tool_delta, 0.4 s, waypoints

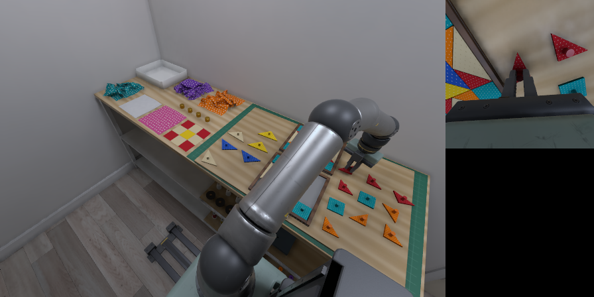R 536 625 484, 0 100 0, 55 0 -84, 12. Base. Camera 1486, 0 72 69, 100 0 0

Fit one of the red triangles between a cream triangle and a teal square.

R436454472500500455488 B500500500
